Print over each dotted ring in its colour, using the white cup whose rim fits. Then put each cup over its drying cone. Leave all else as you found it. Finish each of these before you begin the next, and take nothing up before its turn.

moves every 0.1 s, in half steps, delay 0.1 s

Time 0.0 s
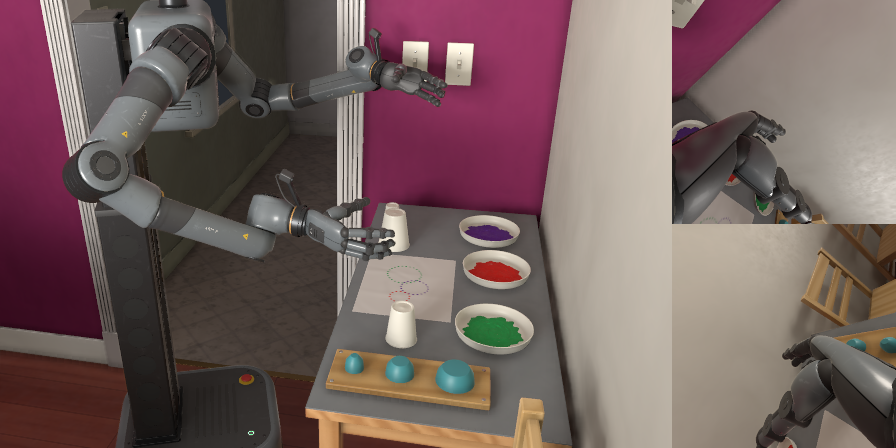C526 R516637546594494535535525410096t517487622i529606624m506607625r482607621e392601518 L546595643514500401404474487096t517513622i529394624m506393625r482393621e439623717

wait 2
Lr501511502
Lr504542495
Lr505564468
Lr504554450
Lr501527455
hold
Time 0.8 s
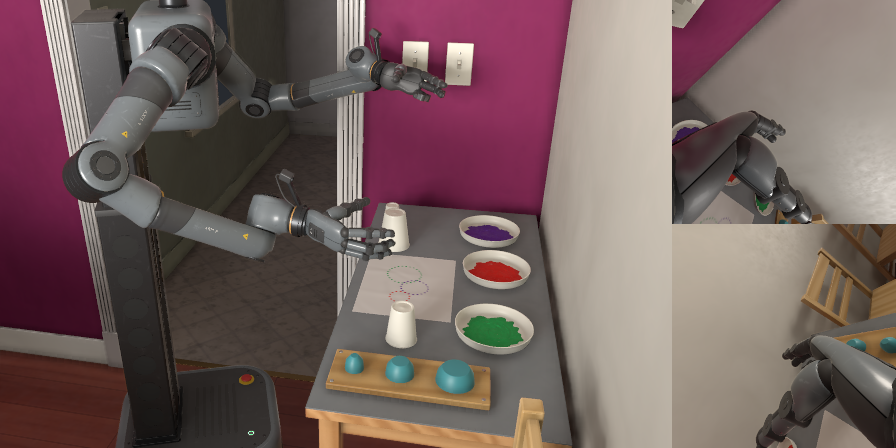C526 R516637546594494535535525410096t517487622i529606624m506607625r482607621e392601518 L546595643514500401404474487096t517513622i529394624m506393625r487455594e439623717

Lr500501492
Lr500499495
Lr500499496 B500500497
B498500491
B496500481
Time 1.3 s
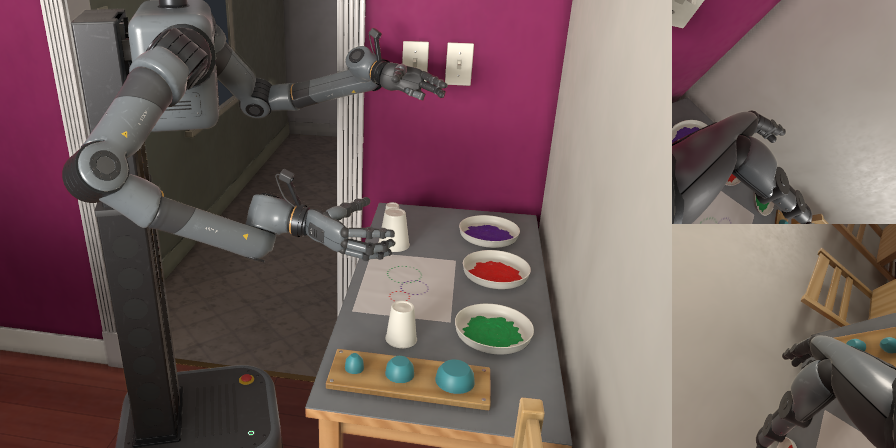C526 R516637546594494535535525410096t517487622i529606624m506607625r482607621e392601518 L546595643514500401404474487096t517513622i529394624m506393625r487460568e439623717

B494500470
R495500497 L497498496 B493500461
B491500454
L499500496 B490501447
B488501439
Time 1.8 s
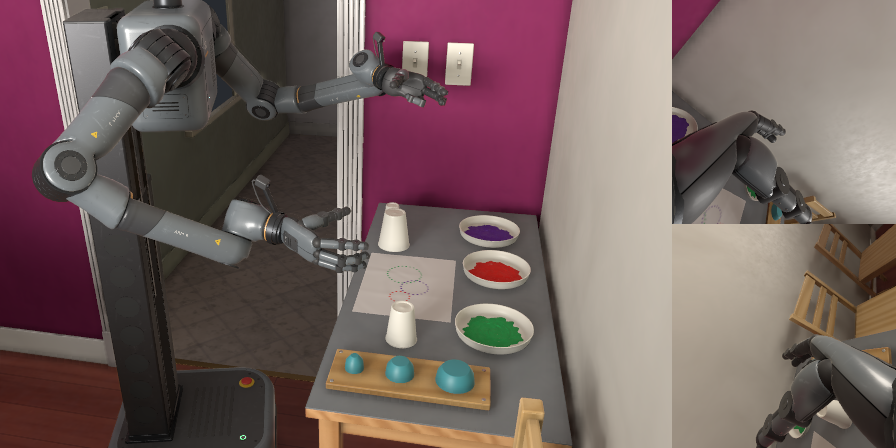C526 R502637532597494524524525406096t517487622i529606624m506607625r482607621e376601519 L543595625502500400403474498096t517513622i529394623m506393625r487460567e446623711

R498498498 B487501433
L498498498 B486501429
B486501425
B485501422
B484501419
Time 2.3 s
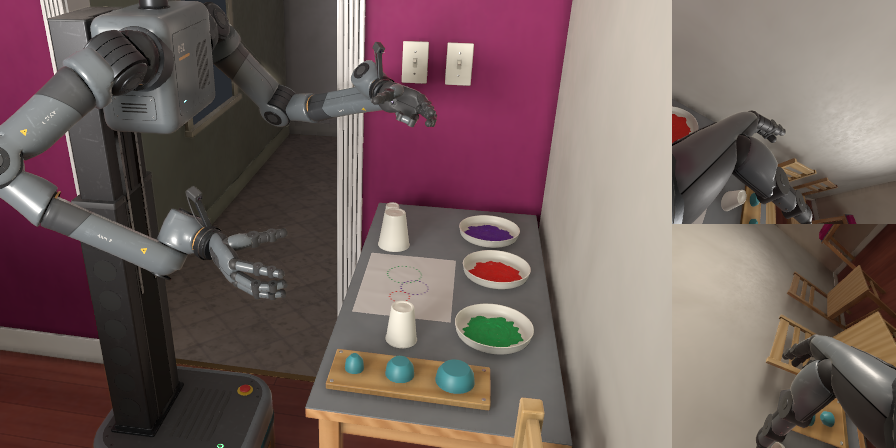C526 R467637507600494498500525403096t517487622i529606624m506607625r482607621e341601527 L530595586477500403406474522096t517513622i529394623m506393625r487460567e458623695

B484501418
B484501419
B484501420
B485501422
B486501426
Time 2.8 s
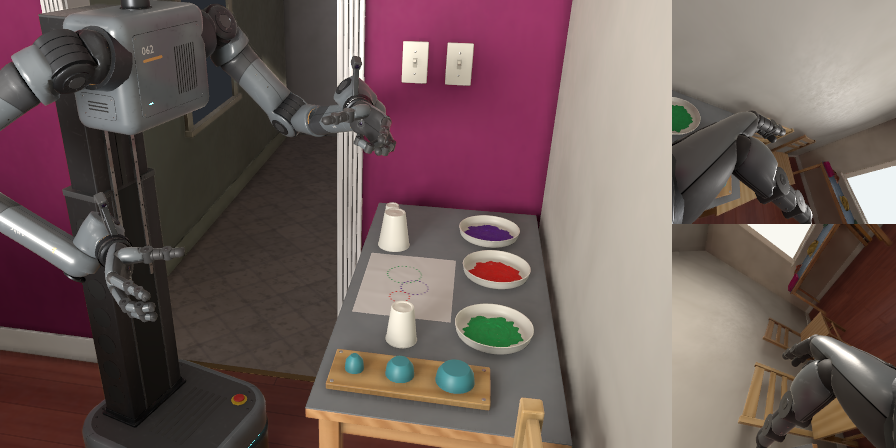C526 R418637491595494468471525408096t517487622i529606624m506607625r482607621e304601547 L502595547448500414417474550096t517513622i529394623m506393625r487460567e466623672

B487501430
B488501436
B489501443
L502500502 B490501450
B491501458
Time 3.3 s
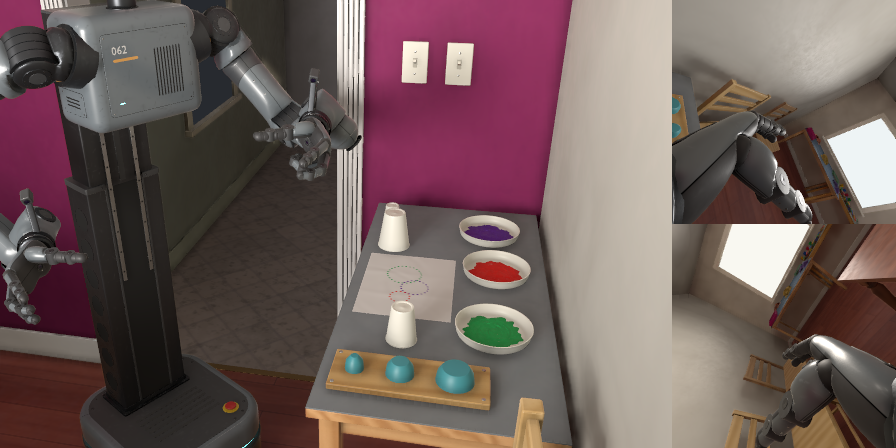C526 R375637489583494445448525418096t517487622i529606623m506607625r482607621e279601573 L471595522428500430433474569096t517513622i529394623m506393625r487460567e468623652

R504500499 B493501467
B495501476
L504502501 B497501485
R504500499
L502500502 B507501500
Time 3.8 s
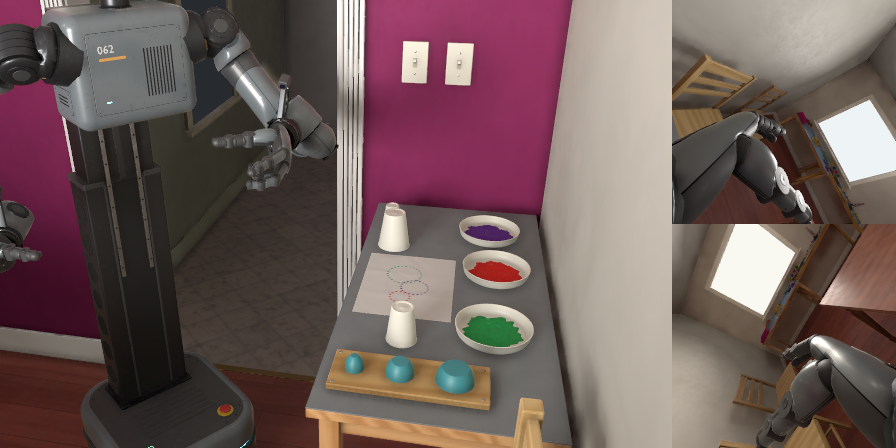C526 R355637492576494436439525425096t517487622i529606623m506607625r482607621e270601586 L454595514421500439441474577096t517513622i529394623m506393625r487460567e467623643

R502500502 B520501505
B533501507
B545501508
B554501509
B559501512
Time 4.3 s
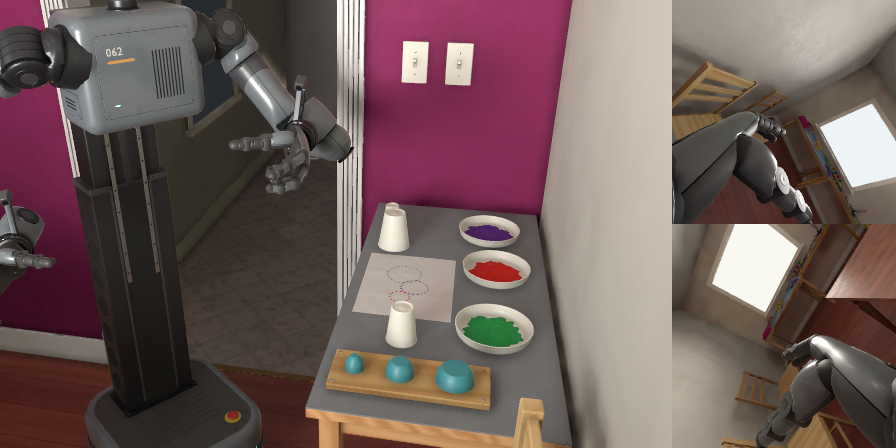C526 R367637483578494438441525423096t517487622i529606623m506607625r482607621e280601574 L466594507422500437439474575096t517513622i529394623m506393625r487460567e475623636

B559501512
B556501512
B549501510
B538500508
B525500504
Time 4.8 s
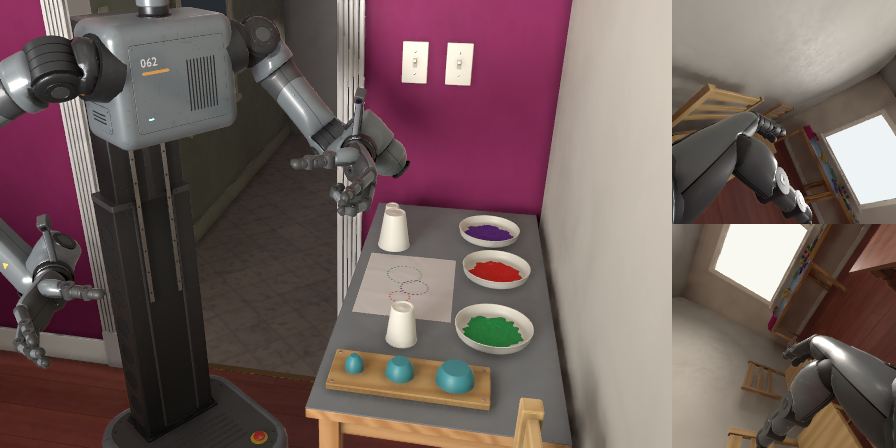C526 R397637459581494442445525421096t517487622i529606623m506607625r482607621e304601546 L494595488426500433436474572096t517513622i529394623m506393625r487460567e495623618

B511500501
hold
L493494508
hold
hold
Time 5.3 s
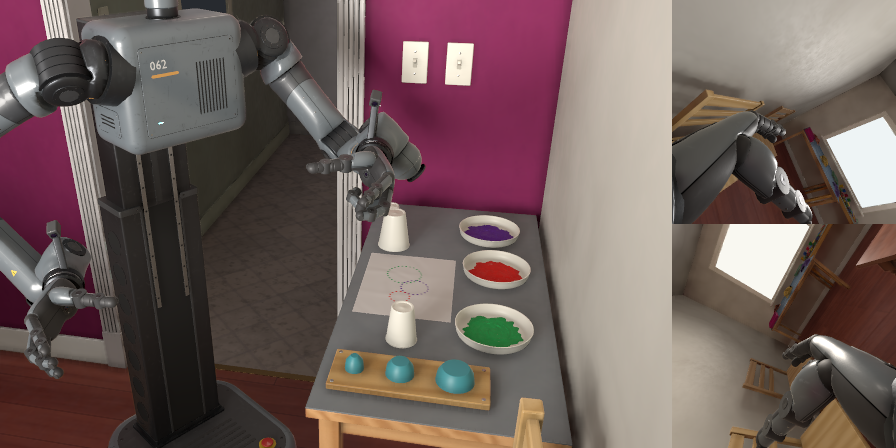C526 R401637455581494442445525420096t517487622i529606623m506607625r482607621e309601541 L498594484426500433435474572096t517513622i529394623m506393625r487460567e500623613

hold
hold
hold
hold
hold
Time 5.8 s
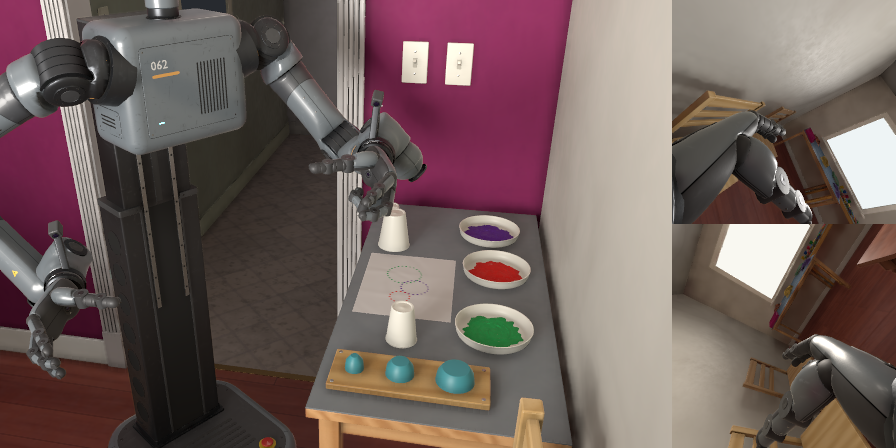C526 R402637454581494442445525420096t517487622i529606623m506607625r482607621e309601541 L499595484426500433435474571096t517513622i529394623m506393625r487460567e500623614

L506508509502498500500t500498501i500502501m500502500
L511518524504496499500t500493502i499507501m500508500
L517530550506494499500t500489502i499511501m500512500
L523542569507490496500t500490501i499512500m500512500
L528550582511486496500t500488500i499510500m500511500
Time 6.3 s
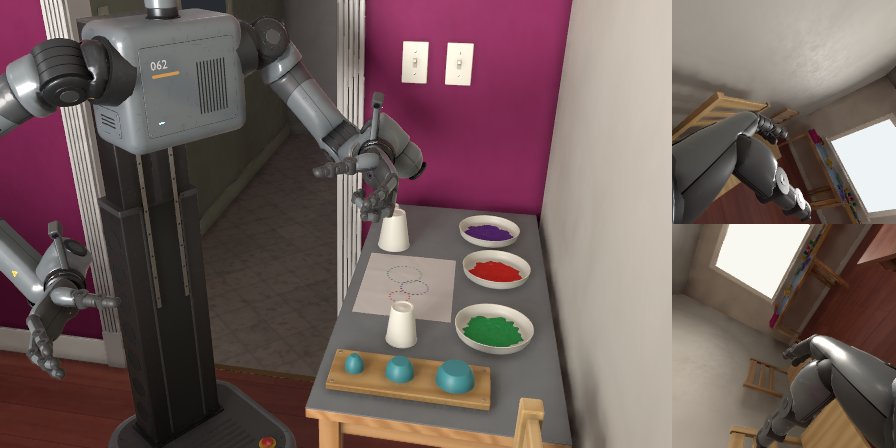C526 R402637454581494442445525420096t517487622i529606623m506607625r482607621e309601541 L501599490428502431433473569090t517507624i528401625m506400625r487460567e500624621

L531556589513484495500t500492501i500503501m500503500r500500499e483506595
L531558589513484495500t500501500i500502500m500501500r500499500e475502595
L529558590516484497500t500498500i500502500m500502500e473494594
L527554590515484495500t500489500i500505500m500507500r500500499
L528556594515482495500t500501499i500501500m500502500r500501500
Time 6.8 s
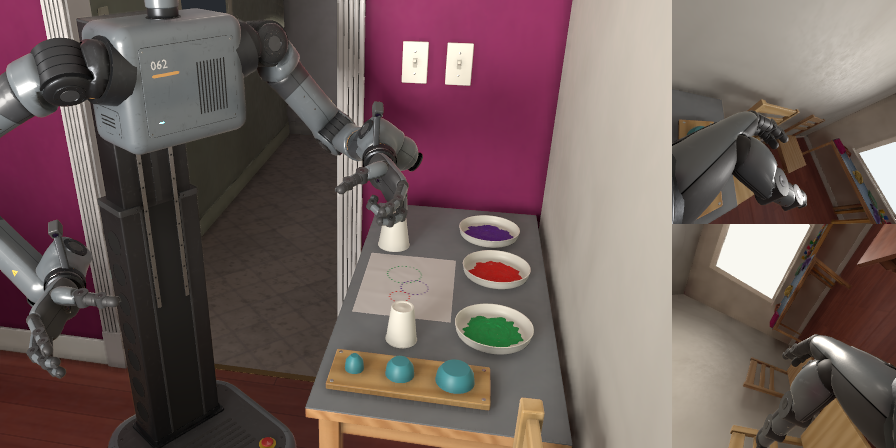C526 R402637454582494442445525420096t517487622i529606623m506607625r482607621e309601541 L509614513440514421422468554072t517498624i527410625m506408625r487459567e495624646

L526552595515482495500t500502500m500501500
L526552595517482494500t500504499m500498500r500500501
L524550595517480494500e453474577
L522548595517480494500e446472573
L520546596517480494500e445468569
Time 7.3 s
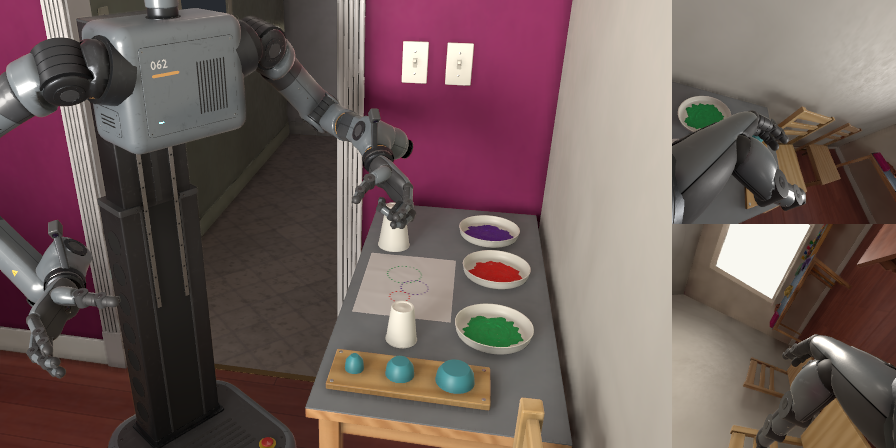C526 R402637454581494442445525420096t517487622i529606623m506607625r482607621e309601541 L517629539456530415412466534068t517496624i527411625m506411625r487460567e484617670

L518544596517480494500e444464563
L519544598517480494500e439464558
L519542600519478494500
L515540601519478494500
L513540599517478494500
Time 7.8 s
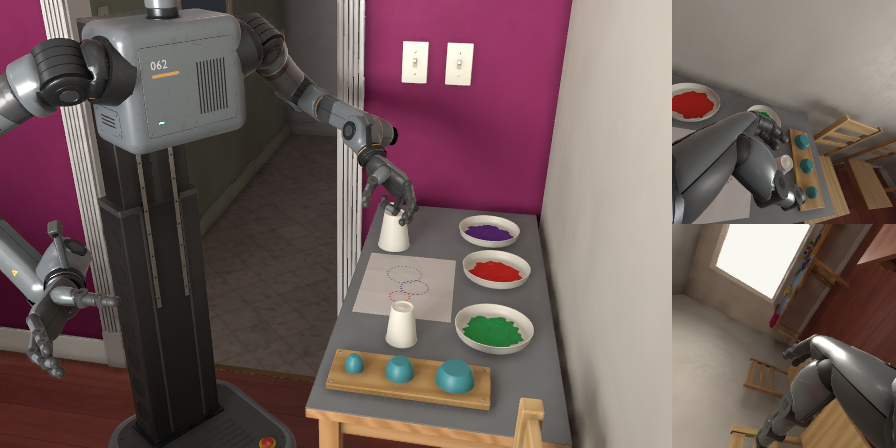C526 R402637455581494442445525420096t517487622i529606623m506607625r482607621e309601541 L523641567475546415406467510068t517495623i527411625m506411625r487460567e468608687

L513538601517478494500
L511534602517480494500
L509534602519480494500
L509532602519478494500
L508530605517478494500
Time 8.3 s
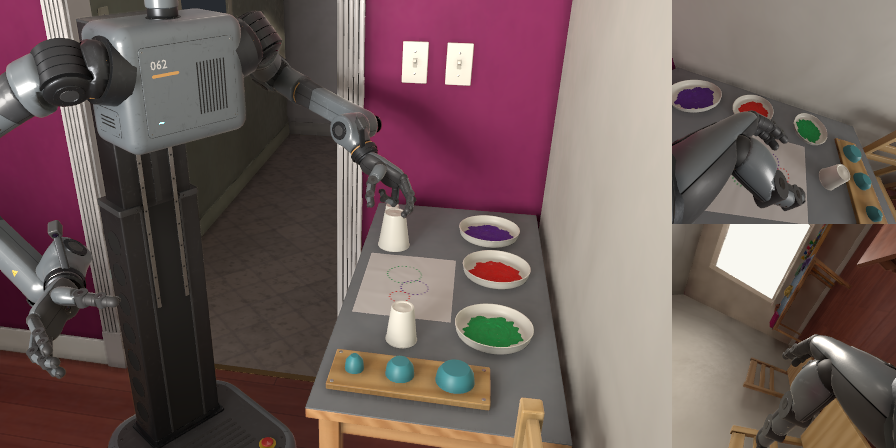C526 R402637455581494442445525420096t517487622i529606623m506607625r482607621e309601541 L526652595494561421405473486068t517495623i527411625m506411625r487460567e450597695

L505528603517480494500
L504528605517480494500
L504526605517480494500e432488490
L502522606517480494500e411520466
L500520606515480495500e403538447
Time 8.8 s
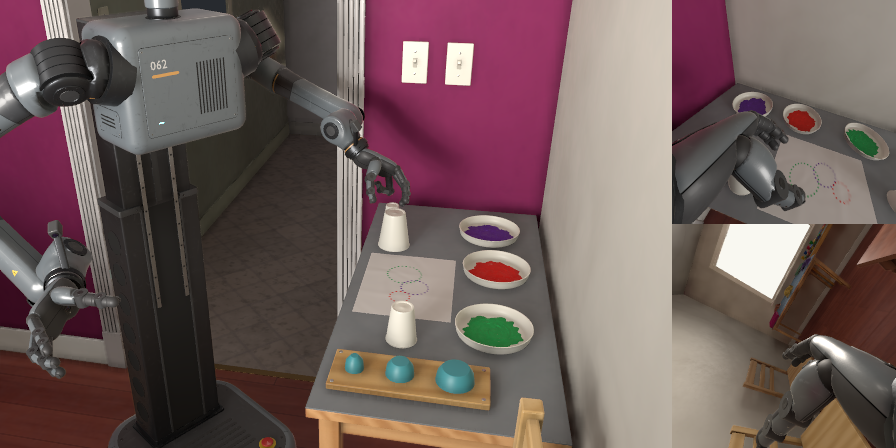C526 R402637454581494442445525420096t517487622i529606623m506607625r482607621e309601541 L528660625512573433408482464068t517495623i527411625m506411625r487460567e432590696

L498520607515482495500e414538442
L496518607515482495500e434530447
L496516607515482495500e449524453
L496514607513484495500e464516463
L495512601511486496500e476512472
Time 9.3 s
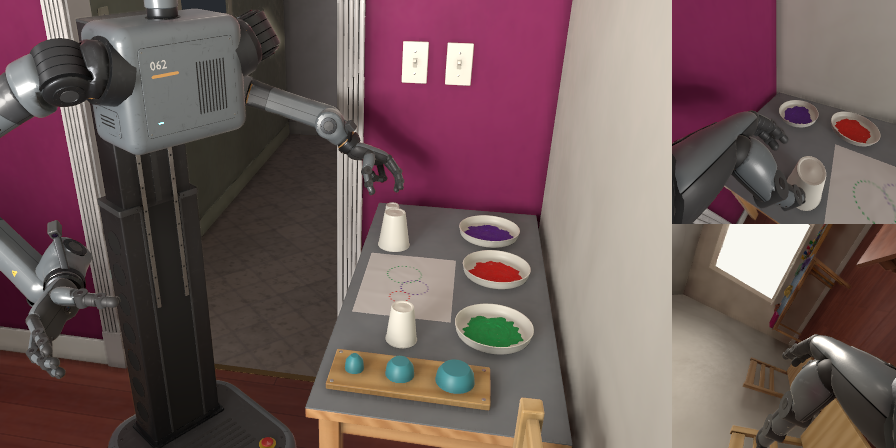C526 R402637454581494442445525420096t517487622i529606623m506607625r482607621e309601541 L528664652525580446415492448068t517495623i527411625m506411625r487460567e412598683

L495510591512488498500e484508481
L496506566508490498500e489506488
L496504540504494497500e494502493
L498502519
L499500504502498500500
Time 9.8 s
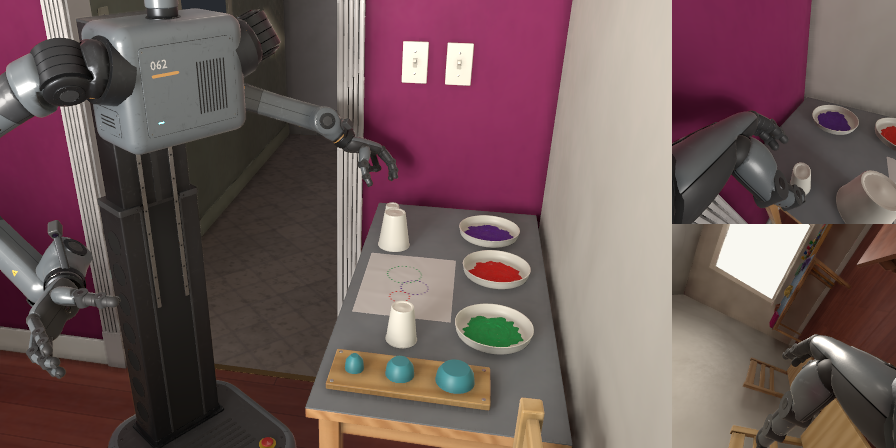C526 R402637455581494442445525420096t517487622i529606623m506607625r482607621e309601541 L526667676533584457421500438068t517495623i527411625m506411625r487460567e408599678

hold
hold
hold
L506512499t500493500i500504500m500505500
L511528496i499509500
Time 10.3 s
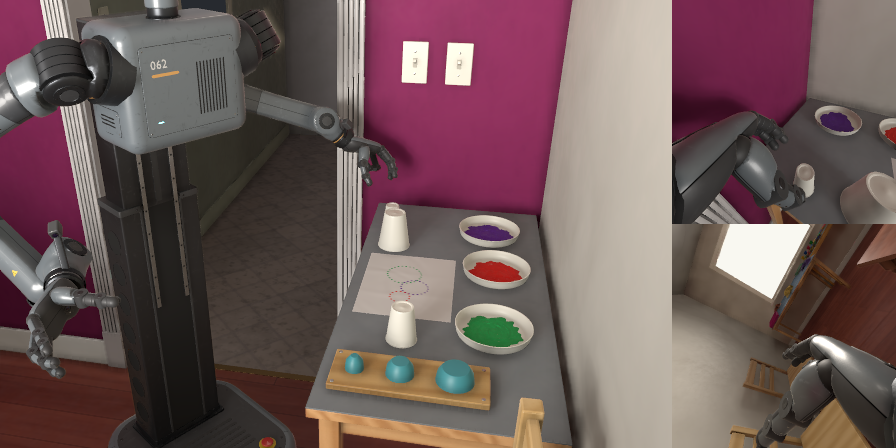C526 R402637454581494442445525420096t517487622i529606623m506607625r482607621e309601541 L526667677534584458422500438068t517495623i527411625m506411625r487460567e407599678

L520554490i500504500m500505500e534516515
L528572486t500495500i500504500m500505500
L528576480t500497500m500502500r500500499
L526566476t500488499i500506499m500505499r500500498e541534500
L518546480t500499500i500501500m500501500r500500499
